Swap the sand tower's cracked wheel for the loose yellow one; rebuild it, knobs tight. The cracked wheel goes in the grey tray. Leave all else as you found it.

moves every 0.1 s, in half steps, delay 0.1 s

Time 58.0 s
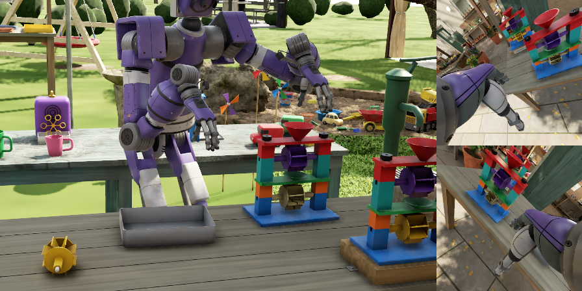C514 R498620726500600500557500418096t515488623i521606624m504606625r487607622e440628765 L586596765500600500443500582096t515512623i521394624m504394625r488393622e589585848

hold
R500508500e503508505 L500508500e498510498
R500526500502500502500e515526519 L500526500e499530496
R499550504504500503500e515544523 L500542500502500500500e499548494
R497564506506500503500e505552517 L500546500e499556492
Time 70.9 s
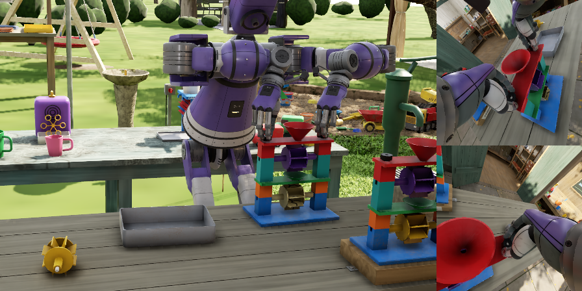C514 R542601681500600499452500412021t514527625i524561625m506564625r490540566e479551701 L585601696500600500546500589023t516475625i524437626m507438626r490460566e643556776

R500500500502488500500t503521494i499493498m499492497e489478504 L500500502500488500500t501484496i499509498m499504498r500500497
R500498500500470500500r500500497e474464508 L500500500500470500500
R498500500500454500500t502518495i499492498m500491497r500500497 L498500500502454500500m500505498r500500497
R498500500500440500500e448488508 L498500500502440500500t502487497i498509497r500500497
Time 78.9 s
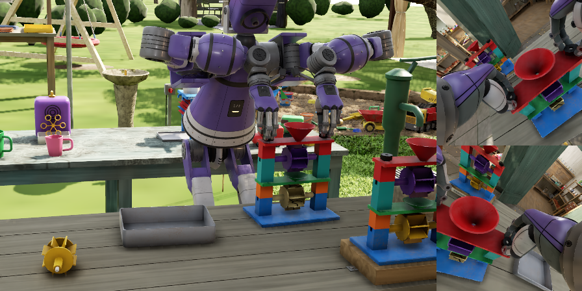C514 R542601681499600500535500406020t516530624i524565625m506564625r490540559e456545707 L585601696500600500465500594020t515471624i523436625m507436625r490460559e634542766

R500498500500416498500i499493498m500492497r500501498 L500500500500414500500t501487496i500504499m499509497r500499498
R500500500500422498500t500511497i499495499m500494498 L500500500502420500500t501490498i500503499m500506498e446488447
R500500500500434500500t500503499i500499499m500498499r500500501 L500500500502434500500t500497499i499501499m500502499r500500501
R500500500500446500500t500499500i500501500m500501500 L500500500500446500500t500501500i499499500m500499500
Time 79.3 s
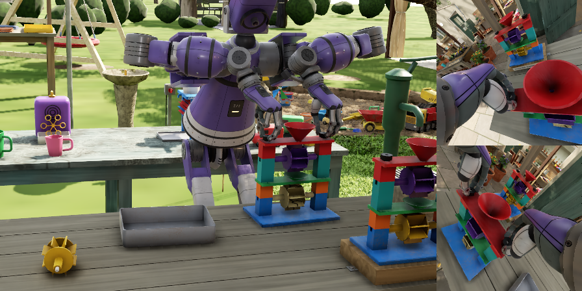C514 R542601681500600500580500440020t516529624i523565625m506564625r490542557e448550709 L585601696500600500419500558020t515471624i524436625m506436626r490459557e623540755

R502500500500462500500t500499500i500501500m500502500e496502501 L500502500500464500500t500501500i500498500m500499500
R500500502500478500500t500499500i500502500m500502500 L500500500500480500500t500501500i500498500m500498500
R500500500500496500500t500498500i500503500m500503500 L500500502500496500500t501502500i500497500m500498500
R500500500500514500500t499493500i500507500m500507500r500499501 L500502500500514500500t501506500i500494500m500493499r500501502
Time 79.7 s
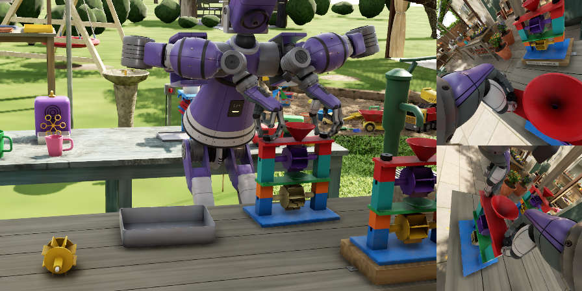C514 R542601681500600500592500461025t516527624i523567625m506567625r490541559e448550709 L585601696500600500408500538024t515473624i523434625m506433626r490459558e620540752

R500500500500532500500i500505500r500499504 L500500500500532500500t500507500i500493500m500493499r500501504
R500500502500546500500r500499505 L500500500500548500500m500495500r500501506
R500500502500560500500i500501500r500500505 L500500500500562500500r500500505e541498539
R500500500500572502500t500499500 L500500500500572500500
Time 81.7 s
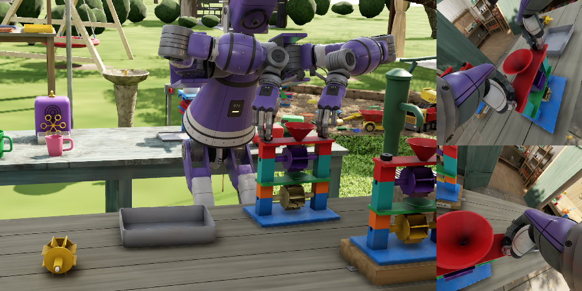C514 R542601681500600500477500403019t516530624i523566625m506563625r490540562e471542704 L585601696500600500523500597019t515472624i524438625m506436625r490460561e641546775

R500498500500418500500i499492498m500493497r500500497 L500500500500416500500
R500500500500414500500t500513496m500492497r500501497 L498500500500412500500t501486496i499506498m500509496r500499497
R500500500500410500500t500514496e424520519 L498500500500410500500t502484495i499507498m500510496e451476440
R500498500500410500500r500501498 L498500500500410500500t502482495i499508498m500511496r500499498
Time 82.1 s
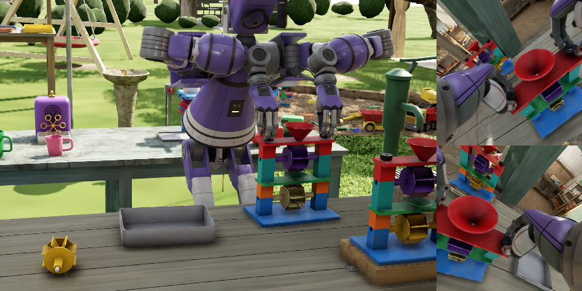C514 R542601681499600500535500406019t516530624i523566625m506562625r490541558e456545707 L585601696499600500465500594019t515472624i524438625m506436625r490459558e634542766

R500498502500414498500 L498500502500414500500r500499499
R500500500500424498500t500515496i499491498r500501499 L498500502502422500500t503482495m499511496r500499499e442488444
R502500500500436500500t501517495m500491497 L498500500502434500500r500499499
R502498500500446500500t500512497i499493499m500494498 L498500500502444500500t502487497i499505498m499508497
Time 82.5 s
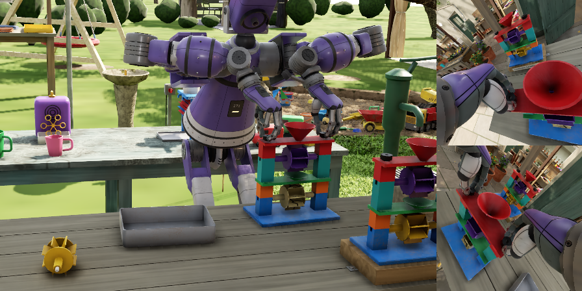C514 R542601681500600500581500441019t515530624i523565625m506562625r490542556e448549709 L585601696500600499419500558019t515471624i524439625m506436626r490458557e623539755

R500500502500462500500t500504499i500498499m500498499e496504501 L498500502502462500500t500496499i500501499m500502499
R500500502500476500500t501500500i500501500m500501500r500499500 L498500502502476500500t500501500i500499500m501499500r500501501
R500500502498490500500t501499500i500502500m500502500 Lt500501500i500499500m501499500
Rt500499500i500502500m500502500 L498502502500496500500t501502500i500498500m501499500
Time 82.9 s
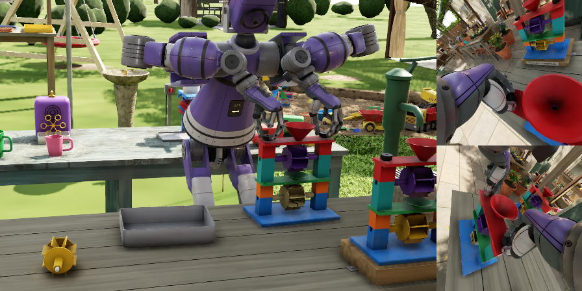C514 R542601681500600500592500461021t515528624i524566625m506563626r490542556e448550709 L585601696500600500407500537022t514473624i525437625m507434626r490458557e619539752

R500500500500500500500t500498500i500503500m500503500 Lt501503500i500498500m500498500
R500500500t500494500i500506500m500508500r500500502 L500500500t500506500i499492500m500494499r500500502
Rt500492500i500506500m500509500r500499505 L500500500t500506500i499489500m499492499r500501505
Rt500494500r500500507 Lr500501506
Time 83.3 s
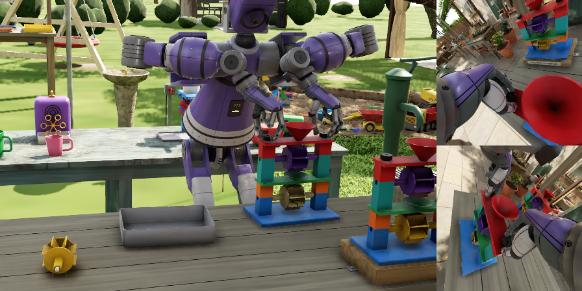C514 R542601681500600500592500462031t515524624i524571626m506570626r490541557e448550709 L585601696500600500407500537031t514477624i524431625m507429625r490459558e619539751

Rr500499506 Lt501502500i500497500m500498500r500501506
R500500500500502500500r500500504 L500500500500504500500
R500498500500508500500r500499503 L500500500500510500500m500501500r500500502
R500498500500520500500 L500498500500520500500r500500501
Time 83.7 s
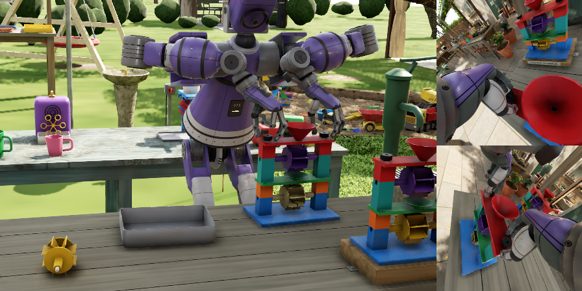C514 R542601681500600500592500461039t515520624i524574625m506574626r490540565e448550709 L585601696500600500408500538039t515480624i524426625m507426625r490460565e620539752

R500500500500534500500r500500501 L500498500500534500500r500500501
R500500500500548500500 L502500500500550500500
R500500500500562500500 L502500500500564500500e542500541
R502500500500574500500e534474491 L500500500500574500500
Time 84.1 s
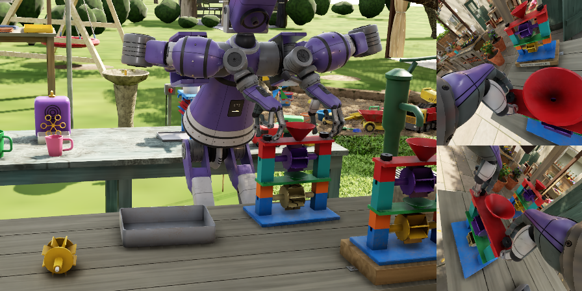C514 R542601681500600500578500437039t515520624i524574625m506574626r490540566e449548709 L585601696500600500422500563039t515480624i524426625m506426625r490460566e626540758

R502500500500582500500 L500500500500582500500
R502500500500586500500t500505500i500495500m500495500 L502500500500588500500t500496500i500504500m500504500
R502500500500590500500m500494500e573478483 L502500500500592502500i500505500m500505500e553522563
R500500500500588500500t500505500i500495500m500494500 L502500500500590502500t500496500i500505500m500505500
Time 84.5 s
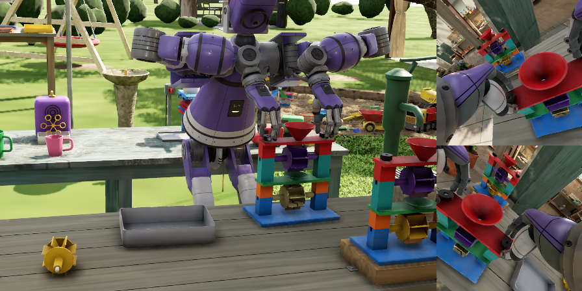C514 R542601681500600500531500405034t515522624i524571626m506572626r490540566e461543706 L585601696501600500470500595035t515478624i524428625m506428625r490460566e636543769

R500500500500584500500t500504500i500495500m500494500 L502500500500584502500t500497500i500505500m500505500
R500502502502576500500t500504500i500495500m500494500e572490491 L500500500500576500500t500497500i500505500m500505500
R500502500502564500500t500499500i500495500m500494500 L500500498500564500500t500497500i500505500m500505500
R500500500502550500500i500494500m500494500 L500500498500550502500t500497500i500505500m500505500e507508509
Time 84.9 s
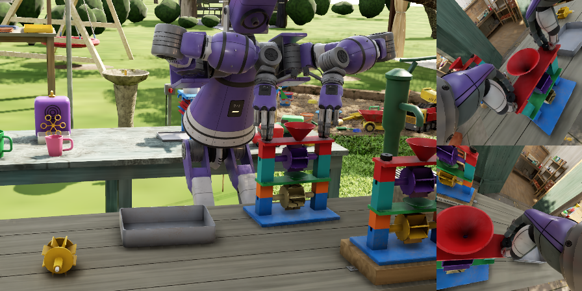C514 R542601681500600500475500403023t515526625i524565626m506564626r490540566e475541704 L585601696500600500527500596025t515474624i524434625m506434625r490460566e641547776

R500500500500534500500t501506498i500498499m500497498 L500500498500534502500t500502500i500505500m501500500
R502500502500518502500t501513497i499496498m500496497r500500497 L500500500500518500500i500505500m500499500
R500502502500500502500t501516496i499495497m499494496 L500500502500500500500t499501500i500506500
R500500500500482500500i499494498r500500497 L500500502500482500500t499494499i499502499m499503499
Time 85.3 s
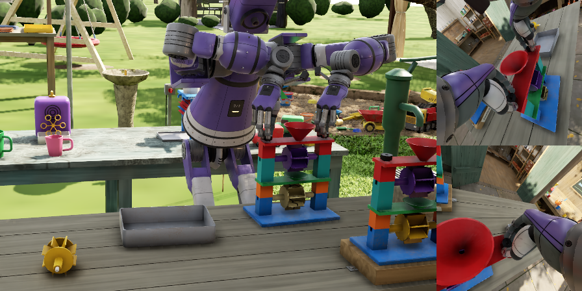C514 R542601681500600500455500411020t515527624i524563625m507562625r490540564e479541704 L585601696500600500546500589024t516476624i524439626m507435625r490460566e642548776

R498500500500466500500i499493498m499493497r500500497 L502502502500464500500t500489498i499504498m500506498r500500497
R500500500500450500500t502515496r500500497 L502502500500450498500
R500500500500438500500t501516496i499492498m500493497r500500497 L500500500500436498500t501491498i499505498r500500497
R500500500500426500500t501517495i499491497m500493497r500500497e429504511 L500500500500424500500t501490498i498507498m500507498r500500497e478476470
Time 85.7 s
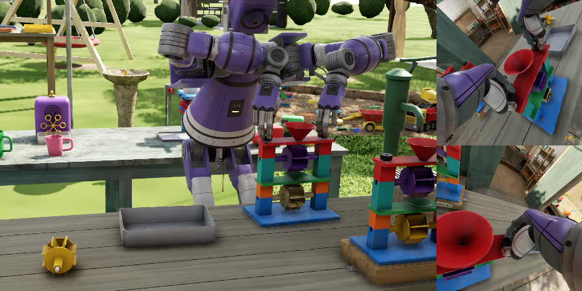C514 R542601681500600500481500402019t516528624i524563625m506561625r490540561e471542704 L585601696500600500520500598020t515473624i524439625m507436625r490460563e640545775

R500500500500418500500 L500500500500414500500t502488497m499508497r500500497
R498500500500412500500r500501498 L500500500500408500500m499507497r500500497
R498500500500410500500r500501498 L498500500500406500500r500499497e447476437
R498500500500414500500 L498500500500410500500t502486496i499508497m500508497
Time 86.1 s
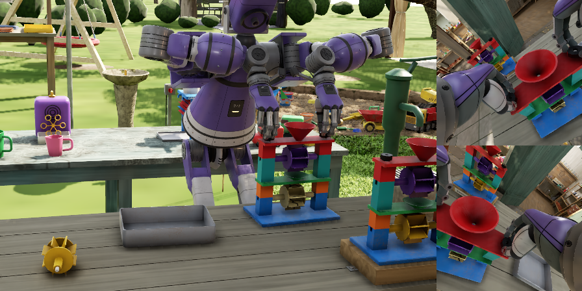C514 R542601681499600500538500407019t516529624i524563625m506561625r490541558e456545707 L585601696500600500461500592019t515473624i524439625m506437625r490460560e633541765

R498498500500416498500t499516495i498490497r500501499e451518517 L498500500500412500500t502484496i499509497r500499498
R498498500500426498500t500510498i499494499m500495499 L498500500500422500500t501490497i499505498m500505498r500500499
R500500498500436498500t500502500i500499500m500499500r500500501 L498500500500434500500t500498500i499500500m500501500r500500501e452492458
R500500498500450498500t500499500i500501500m500501500r500499501 L498500500502448500500t501501500i499499500m500499500r500501501
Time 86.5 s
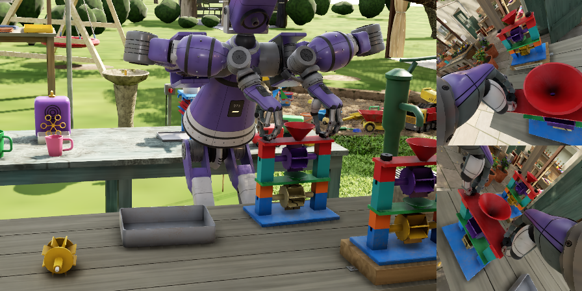C514 R542601681500600499581500442020t516528624i524564625m506562625r490542556e448548709 L585601696500600499416501555020t514473624i524440625m506437625r490459557e622539754

R500500500500466500500t500499500i500501500 L500500502502464500500t501502500i500498500m500499500
R500500500500482500500t499498499i500502499m500502499 L500502502500482500500t501502500i500498500m500498500
R500500500502500500500t500498500i500502500m500503500 L500500502500500500500t500503500i500497500
R500500500502516500500t499493500i500507500m500510500r500500502 L500500500500518500500t500507500i500489500m500492500r500500502
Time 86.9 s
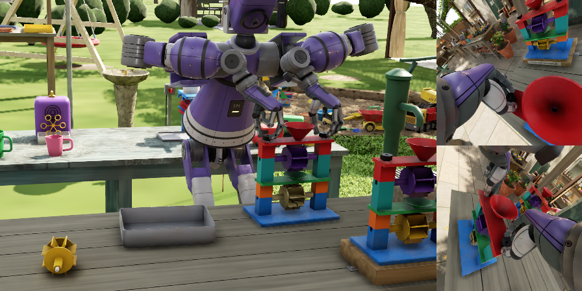C514 R542601681500600500592500460024t516526624i524566625m506564625r490541557e448550709 L585601696500600500407500536025t515475624i524436626m506434625r490460558e619539752

R500500502500534500500t499494500r500499505e506484501 L500500500500536500500t500505500i499487499r500500505
R502500502500550500500t499496500r500499506 L500500500500552500500i500492500r500500505
R502498502500562500500i500502500r500500506 L500500500500566500500i500498500r500500505e544500541
R502500500500574500500m500501500 L500500500500576502500i500501500
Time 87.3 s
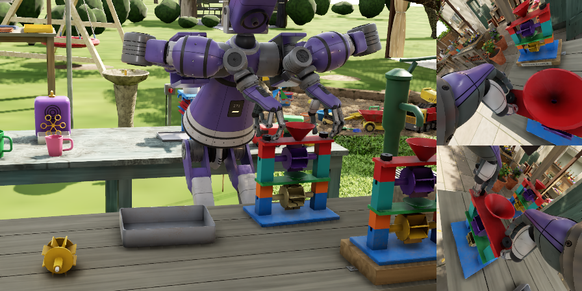C514 R542601681500600500577500437038t515520624i524573625m506573625r490540563e450546709 L585601696500600500421500561039t515480624i524425625m506426625r490460563e625539757

R500500500500582500500r500500502e547476487 L502500500500584502500
R500500500500588500500t500504500i499496500m500496500r500500501 L502498500500590500500t500495500i500504500m500505500r500500501
R502500500500588500500i499495500 L502500500500592500500i500504500e551518563
R502500500500586500500t500504500i500495500m500496500 L500500500500590500500i500504500m500505500
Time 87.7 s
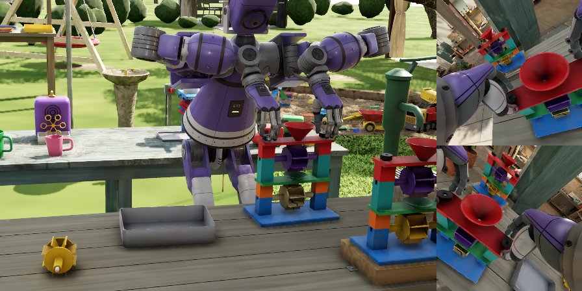C514 R542601681500600500530500405034t515522624i524571625m506571625r490540566e461542706 L585601696501600500469500595035t515478624i524428625m506429625r490460566e636542769

R500500500500582502500t500503500i500495500m501496500e581480488 L500500500500584502500t500497500i500504500m500505500
R500502500500574502500t500503500i500495500m501496500 L500500498500576502500t500497500i500504500m500505500
R500500500500564502500t500503500i500495500m500496500 L502500498500566502500t500497500i500504500m500505500
R500500500502550500500t500503500i500495500m500496500 L500500498500550502500t500502500i500504500m500505500
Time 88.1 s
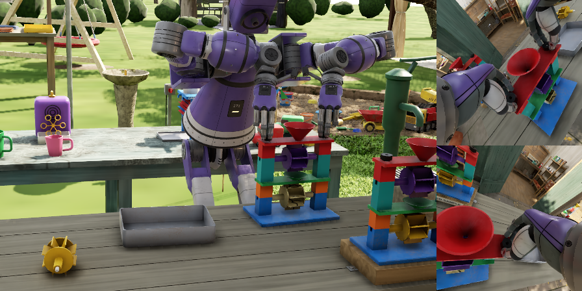C514 R542601681500600499475499403025t515525624i524565625m507566625r490540566e475540704 L585601696500600500526500596026t515475624i524433625m506435626r490460566e641547776

R500500500502534500500t500499500i500497500m500496500 L500500498500536502500t500502500i500504500m500505500
R500502500500516500500t500498500i500501500m500498500 L500500500500518500500i500504500m500503500e502502502
R500502502500500500500t501506499i499497499m500498499 L500500502500500500500i500504500m500500499
R500500502500484500500t501514497i499493498m499495498r500500497 L500500502500482500500t500498500i500501500m500502499
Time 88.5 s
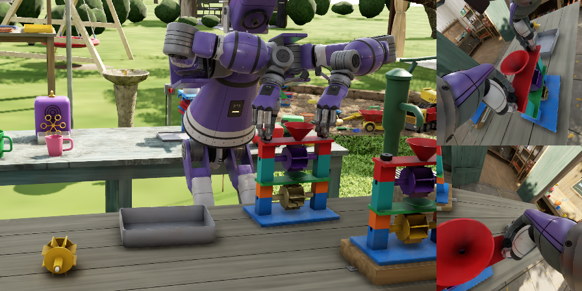C514 R542601681500600500456500410024t515525624i524563626m507564625r490540566e479541704 L585601696500600500546500589023t515477624i524437625m506439626r490460566e642548777

R500500500500466500500e471494504 L500500502500464500500t501493499i500502499m500504498r500500499
R500500500500450500500i499492498m500494498r500500497 L500500502500450498500t501490498i499503498m500506498r500500497
R498498500500436500500t501512497r500500497 L498500500500434500500t501490498i499504499m500506498
R498500500500426500500r500500497 L498500500500424500500t502490498i499505499m500507498r500500497e476474470
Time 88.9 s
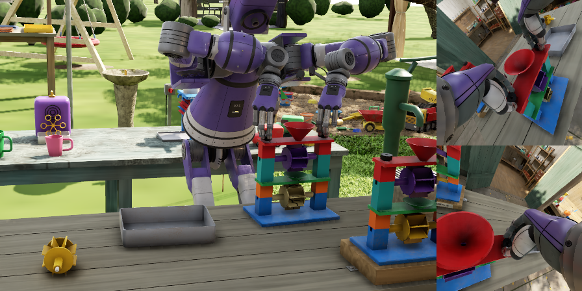C514 R542601681500600500481500402020t515527624i524562625m506563625r490540563e471540704 L585601696500600500521500598020t514474624i524438625m506440625r490460564e640545775

R500500500500418500500t500513497r500500497 L498500500500414500500t502488497i499506498m500507497r500500497
R500500500500414500500t500515496i498492497m500494497r500500497e425512517 L498500500500410500500t503485496i499506498m500508496r500500497
R498500500500412500500t500517495i498491497m500493497 L498500500500408500500t503484496i499507498m499509496r500500497
R498500500500412498500t500518495r500501498 L498498500500408500500t504483495r500499497e439474436
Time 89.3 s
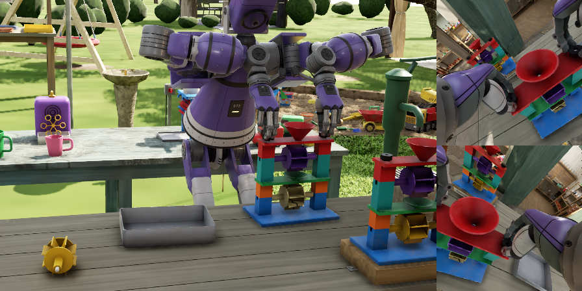C514 R542601681499600500538500408019t516528624i524562625m506563625r490541559e456543707 L585601696499600500460500592019t514474624i523439625m506440625r490460560e633540765

R498500500500418498500 L496500497500414498500
R498498498500424498500m499492497r500501499 L498500498500422498500r500499498
R500500498500436498500 L498500500502432500500
R500498498500450500500t500510497i499494498m500495498 L498500500502448500500t502490498i499505499m500506498
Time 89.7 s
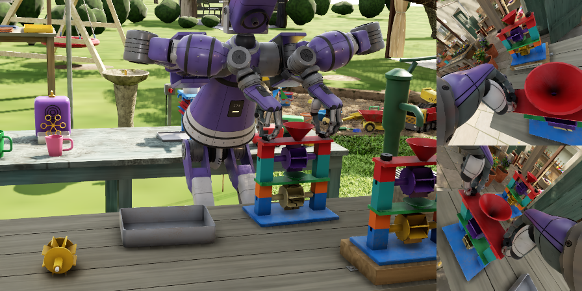C514 R542601681500600500582500442019t515528624i524562625m506563625r490542557e448548709 L585601696500600499417500555019t514473624i524438625m505441625r490459557e622538754

R502498500500466500500t500502500i500499500m501500500 L498500500502464500500t500498500i500501500m500501500r500500501
R502500500500480500500t500499500i500501500m501501500e500500500 L498500500500478500500t500501500i500499500m500499500e482496487
R500500500t500499500i500502500m500502500 Lt500501500i500498500m500499500
R500500500500498500500t500499500i500503500m500503500 Lt501502500i500498500m500498500
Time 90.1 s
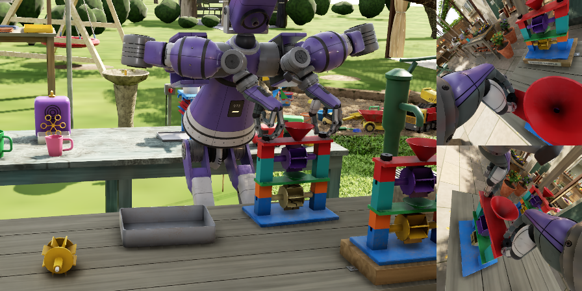C514 R542601681500600500592500461023t516526624i524563626m507564625r490542557e448549709 L585601696500600499406500534022t513475624i524437625m505439626r490459558e618538751

R500500500t500498500i500503500m500503500 Lt501502500i500497500m500498500
Rt500493500i500509500m500508500r500499503 Lt501507500i500491500m500489499r500501502
Ri500509500m500508500r500499505 Lt501506500i500491500m500488499r500501505
R498500500500506500500t500496500r500499506 L498500502502508500500t501503500m501491500r500501506
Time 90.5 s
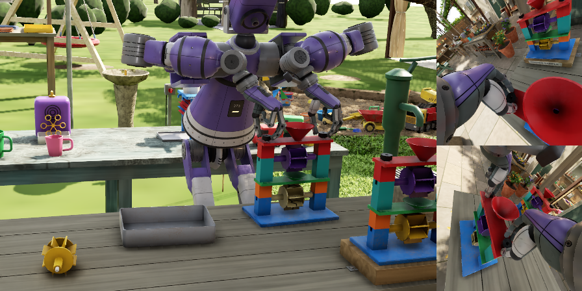C514 R542601681500600500592500461033t516521624i524570626m506570625r490541559e448549709 L585601696500600500406500534033t514479624i524431625m505432625r490459559e618538751

R498500500500516500500t499500500r500499505 L498500502500516500500t501500500m501497500r500500505
R500500500500530500500r500500504 L498500502500530500500r500500503
R500500500500544500500t500501500 L500500500500546500500
R500500502500558500500 L502498500500562500500e541496539
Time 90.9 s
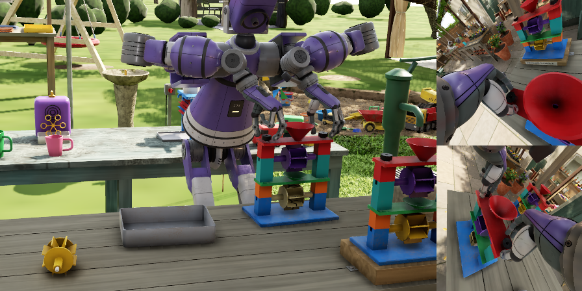C514 R542601681500600500585500448039t515520624i524574626m506574625r490540565e448547709 L584601696500600500413500549039t515481624i524427625m506426625r490460565e622538754

R502500502500568500500 L502498500500572500500
R502500500500578500500e542474488 L500500502500582500500
R502502500500584500500t500503500i500497500m500498500 L500502500500588500500t500498500i500503500m500502500
R500500500500588500500t500505500i500494500m500495500 L502500500500592502500t500495500i500505500m500504500
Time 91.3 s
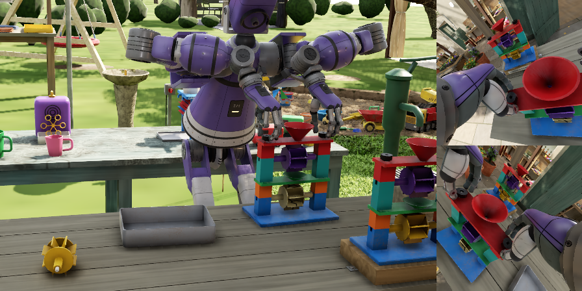C514 R542601681500600500550500413039t515520624i524574626m506574625r490541566e456543707 L584601696500600500450500587039t515481624i524427625m506426625r490460566e632540765

R502500500500586500500t500505500e575478483 L502500500500590502500i500505500m500504500e547524560
R500500500500582500500t500504500i500494500m500495500 L500500500500586502500t500496500i500505500m500504500
R500500500500576500500t500504500i500494500m500495500 L500500500500580500500t500497500i500505500m500504500
R500502500502566500500t500504500i500494500m500495500 L500500498500568502500t500497500i500505500m500504500
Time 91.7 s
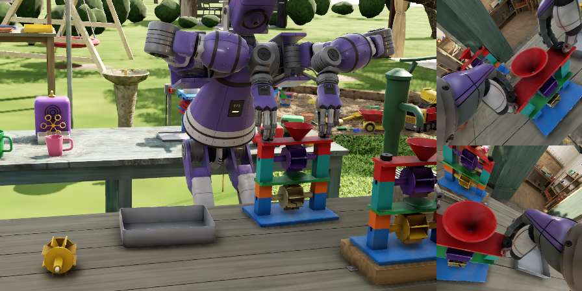C514 R542601681501600499492500400027t515526624i524567626m506568625r490541566e471540705 L584601696500600500511500599028t515476624i524433625m506431625r490460566e640545775

R502500500502554502500t500504500i500494500m500495500e553494496 L500500498498554502500t500497500i500505500m500504500e508510511
R500500500500538502500t499500500m499500500 L502500500500538500500t500497500i500501500m500504500
R500500502500522500500t501507499i499497499m500497499 L500500500500524500500t500501500m500504500
R500502502500504500500t502514496i498495498m500493497r500500497 L500500500500506500500m500502500
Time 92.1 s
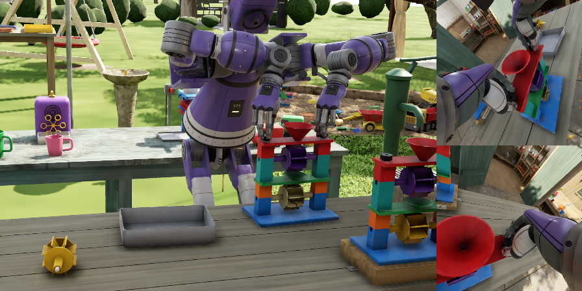C514 R542601681500600499458499409022t514527625i524562626m506566626r490541566e478539704 L585601696500600500544500590023t516473624i524435626m506436625r490460566e641547776

R500500502500488500500t503517495i498493497m500492497 L500500500500488500500t500494499i499507499m500502499
R500500500500470500500r500500497 L500500502500470500500t500487497i499509498m500504498r500500497
R500500500500456500500t502516495i499491497m499490497r500500497 L500500502500454500500t500491498i499506498m500503498
R500498500500442500500i499490497e446502506 L500500502500440500500t502491498i499507498m500504499r500500497
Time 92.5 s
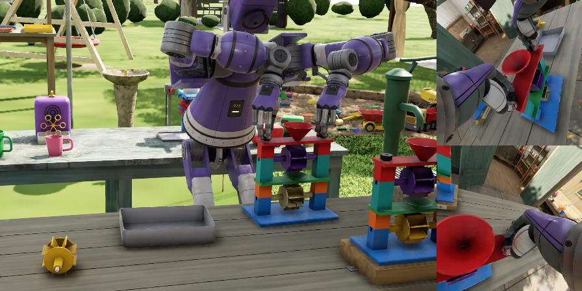C514 R542601681500600500470500405019t516529624i523562625m506564625r490541562e474540704 L584601696500600500533500594020t514472624i524437626m506437625r490460564e641545776

R500498500500430500500t500517495r500500497 L500500500500426500500t503490498m499505498r500500497
R498500500500422500500r500500497e427508513 L500500500500418500500t504489497i499508498e468472461
R500500500500416500500t500519494m500491496 L498500500500410500500t504487496i498509497m499506497r500500497
R498500500500412500500r500501498 L498500500500406500500t504485496i498510497r500499497
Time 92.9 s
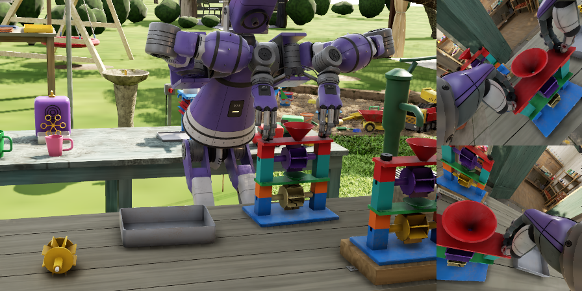C514 R542601681500600500520500402018t516529624i524561625m506563625r490541558e460541706 L585601696500600500482500598020t514472624i524437626m506437624r490460561e635540769

R498500498500412498500e432522518 L498500500500408500500t504483495i498511496m500507497e441478436
R498500498500418498500 L498500500502414500500m500506498r500499498
R500498498500424500500t499514496i499493498m500494498 L498500500502420500500t503487497i498508498m500505499
R500500498500436500500t500505499i499498499m500498499 L498500500502432500500t501496499i499503499m500501499r500501500
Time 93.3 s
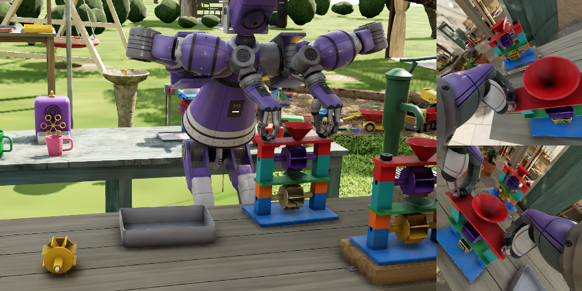C514 R542601681500600500572500430018t517529624i524561625m506563625r490542557e449546709 L585601696500600500427500569019t514472624i524437625m506438624r490458557e625538757

R500500498500446500500t500499500i500501500m500501500 L500500500500442500500t500501500i500499500m500499500r500501501e457494465
R500500500500462500500t500499500i500501500m500501500 L500500500500460500500t500501500i500499500m500499500
R500500500500476500500t499499500i500502500m500502500 L500500500502476500500t501502500i500498500m500498500
R500500500500494500500t499498500i500502500m500503500 L500502500502496500500t501502500i500497500m500498500
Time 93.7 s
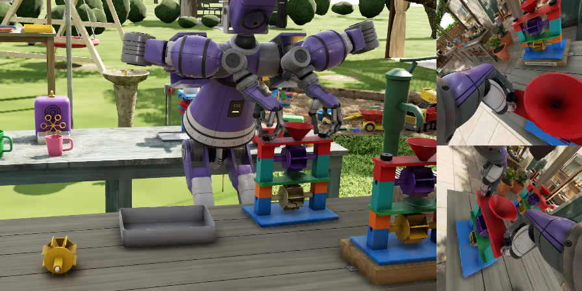C514 R542601681500600500591500459022t517527625i524563625m506565625r490542557e448549709 L585601696500600499408500538023t513474624i524436626m506436625r490459558e618537752

R500500500500510500500t499495500i500507500m500506500r500499502 L498500500500512500500t501505500i500493500m500494500r500500501
R500500500500530500500t498491499i500510500m500508500r500499505e502484502 L500500500500530500500t501507500i500491500m500492500r500500504
R500500500500544500500t498494500r500499506 L500500500500546500500t501504500r500501506
R502500502500558500500t499498500r500500506 L502500500500560500500i500497500m500496501r500500505
